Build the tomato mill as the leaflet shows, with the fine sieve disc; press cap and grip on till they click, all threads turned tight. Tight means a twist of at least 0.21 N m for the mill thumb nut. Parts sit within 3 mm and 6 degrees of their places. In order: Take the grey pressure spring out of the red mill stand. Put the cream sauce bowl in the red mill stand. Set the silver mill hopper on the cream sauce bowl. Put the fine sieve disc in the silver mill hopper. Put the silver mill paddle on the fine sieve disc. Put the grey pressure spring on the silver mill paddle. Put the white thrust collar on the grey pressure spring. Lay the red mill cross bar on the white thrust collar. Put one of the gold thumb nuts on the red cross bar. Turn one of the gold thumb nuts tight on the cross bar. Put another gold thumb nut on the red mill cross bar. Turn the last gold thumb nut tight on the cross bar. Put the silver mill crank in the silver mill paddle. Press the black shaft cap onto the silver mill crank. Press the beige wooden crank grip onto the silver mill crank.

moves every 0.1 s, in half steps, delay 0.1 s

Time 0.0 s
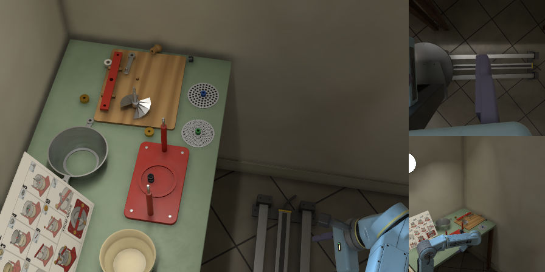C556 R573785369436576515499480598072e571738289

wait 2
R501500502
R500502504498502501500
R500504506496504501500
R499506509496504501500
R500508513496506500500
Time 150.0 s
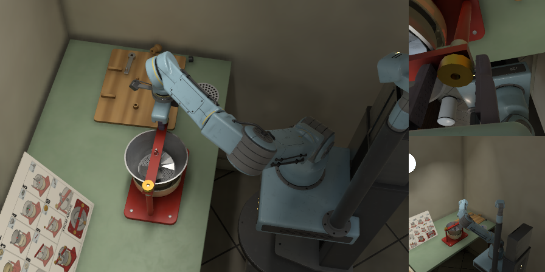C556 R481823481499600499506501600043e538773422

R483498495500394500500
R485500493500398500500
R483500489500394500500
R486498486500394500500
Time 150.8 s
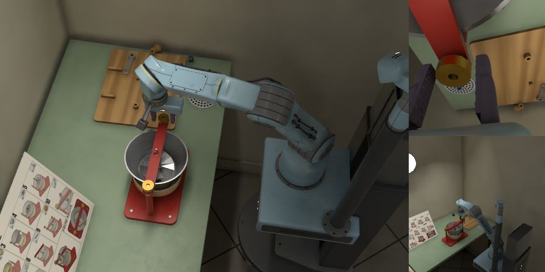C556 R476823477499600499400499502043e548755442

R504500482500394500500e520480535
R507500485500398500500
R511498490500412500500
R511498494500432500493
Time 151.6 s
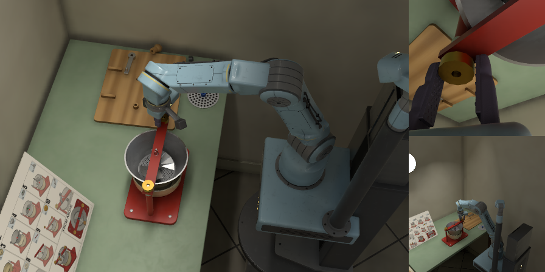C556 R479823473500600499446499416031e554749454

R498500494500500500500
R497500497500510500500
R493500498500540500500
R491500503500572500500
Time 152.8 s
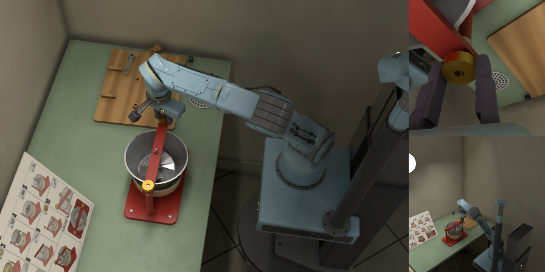C556 R478823479500600499420500560030e547757438

R508500505500614500500
R511500502501618502500
R511500500501616502500
R512500498501616502500
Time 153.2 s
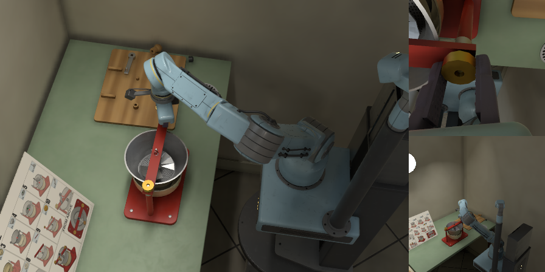C556 R481823480500600499493501600030e542767426

R511500494503616501500
R510500492503616501500
R508500488502618499500
R506500487502614499500
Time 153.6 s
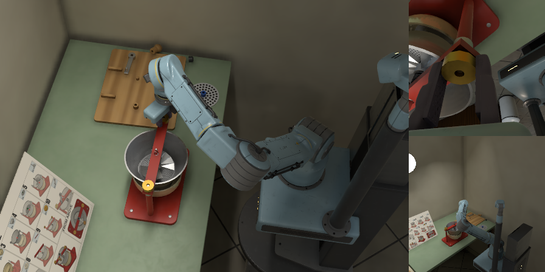C556 R484823479499600499570501571030e535782416

R503500486502616499500
R501500487502612499500
R500500487502598499500
R498500490504576499500
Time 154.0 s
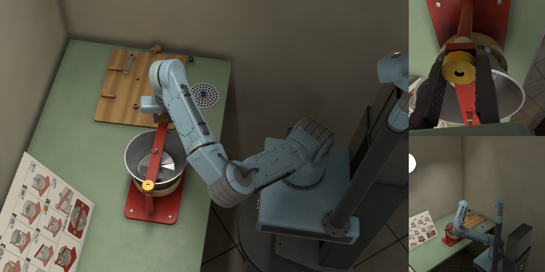C556 R485823475499600499600501496030e527796411

R500500494502542499500
R501500497502514499500
hold
hold
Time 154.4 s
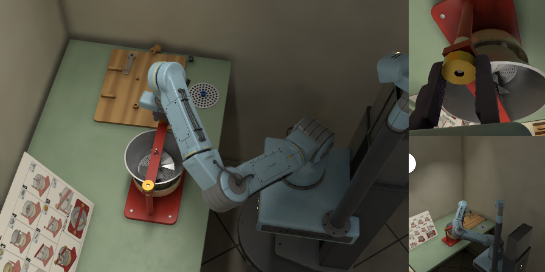C556 R484823475499600500595501470030e524803410

R502500499500500500513
hold
hold
hold
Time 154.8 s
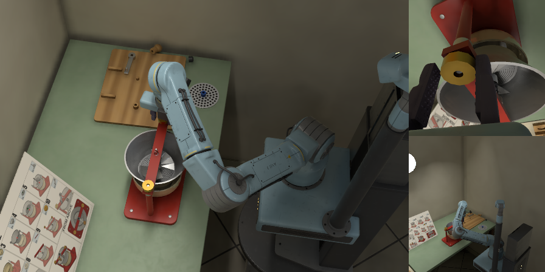C556 R484823475499600500595501470043e524803410

R500500500500490500500
R506500504500462500500
R510500509500434500500
R506500515500412500500
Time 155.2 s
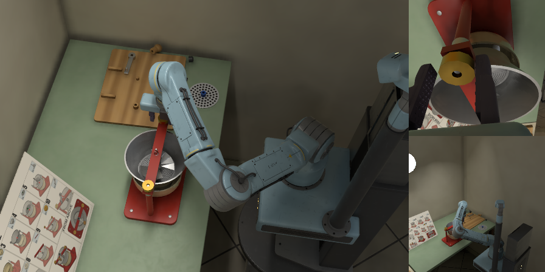C556 R485823475499600500599501489043e526801410

R498500518500398500500
R494498517500396500500
R491498516500394500500
R488500515500394500500
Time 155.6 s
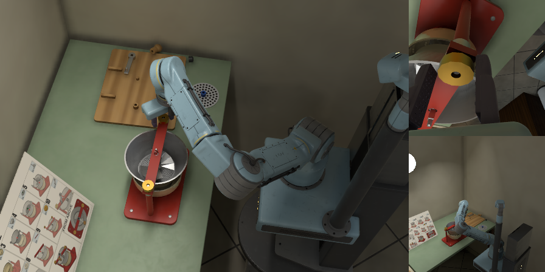C556 R485823479500600500579501561043e531788413

R485500512501396502500
R484500508501394502500
R482500504500394500500
R482498503499394498500
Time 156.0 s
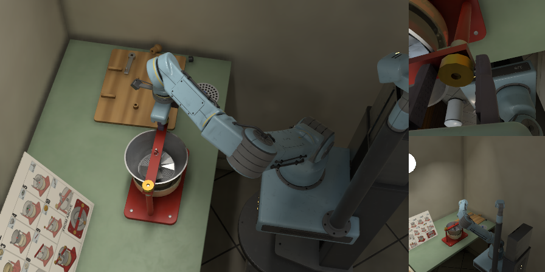C556 R482823481499600500511500599043e538774421

R480498499500396500500
R483500494498396501500
R483500489500394500500
R487498488500394500500
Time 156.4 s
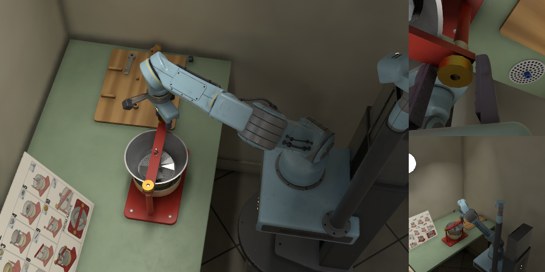C556 R478823480499600499436500577043e543763432

R490498485500396500500
R492500484500396500500
R496500482500398500500
R499500481500396500500e516480532
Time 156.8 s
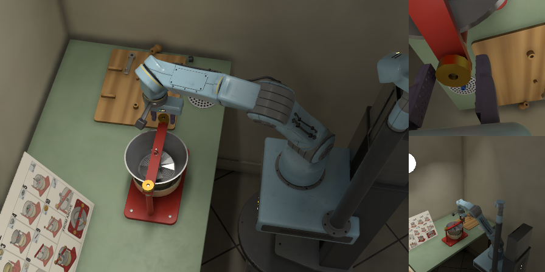C556 R476823477499600499400499507043e548755443

R505500483500400500500e515482529
R508500486500412500500e517484528
R510500492500432500493
R508500497500464500500
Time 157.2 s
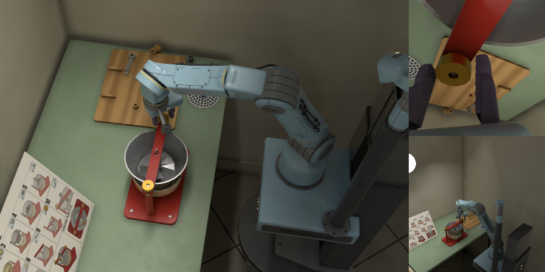C556 R477823474499600499420499440043e552751450

R503500501500490500460
R501500502500500500464
hold
hold
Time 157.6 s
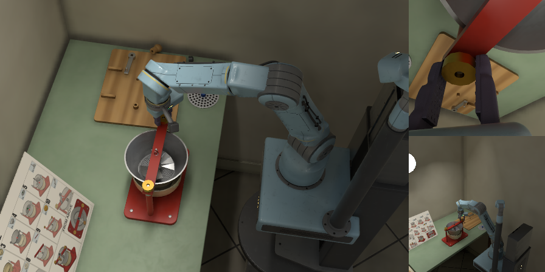C556 R478823474500600499426499433031e553750452

R495500498500510500500
R492500501500540500500
R491500505500570500500
R491500510500594500500
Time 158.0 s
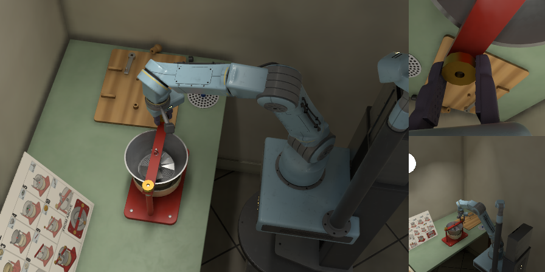C556 R478823475500600499414499449030e553750451

R494500513500606500500e480522456
R497500514500612500500
R500500513500612500500
R502500512500614500500
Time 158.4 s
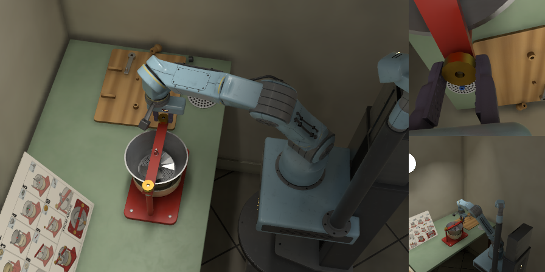C556 R478823478500600499403500525030e549754443

R506500511500610500500
R508500510500610500500e475544443
R511500507500614500500
R512500504500616500500
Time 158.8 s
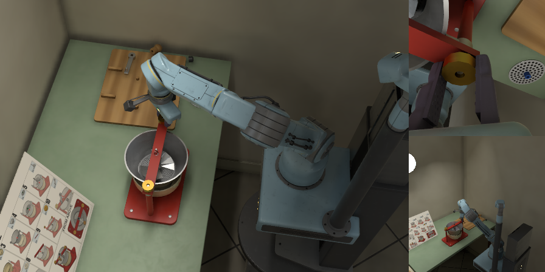C556 R480823480499600499452501588030e545761433

R513500501500614500500
R514500497502612499500
R513500495502614499500
R512500491503612501500
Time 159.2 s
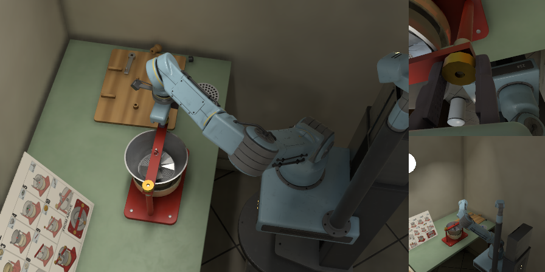C556 R482823480499600499533501594030e539773421

R511500490503610501500
R507500489502596499500
R505500490500574500500
R502500495500540500500
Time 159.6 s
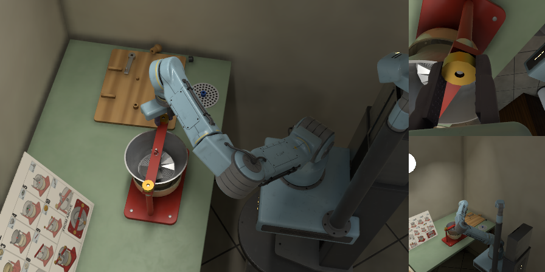C556 R484823478499600500588501547031e532787413

hold
R500500500500504500500
hold
R500500500500502500514
hold
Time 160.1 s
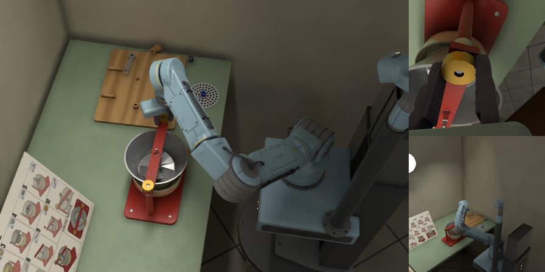C556 R485823477499600500593501537031e531790412

hold
hold
R500494500
R501476504
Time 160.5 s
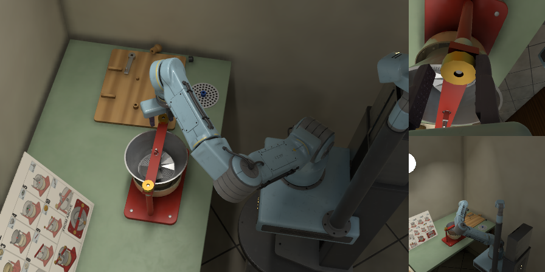C556 R485823477499600500593501537045e531790412

R500464511500494500500
R491482527500478500500
R477506543500460500497
R465520560500444500500
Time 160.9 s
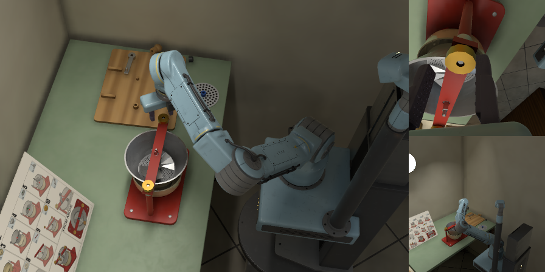C556 R484818480499600500590501543045e531786416

R461528572500434500497
R457532580500428500500
R455532581500428500500
R455532581500426500500
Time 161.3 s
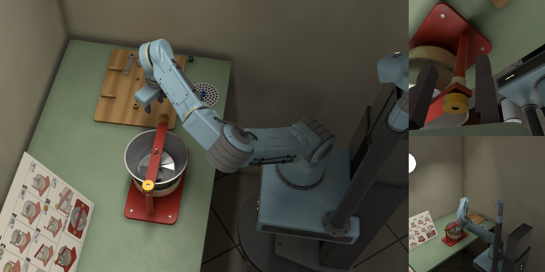C556 R476824495500600500560501580042e524780430

R455532581501424502497
R455532581501426502500
R455532581500426500500
R455532581500426500500
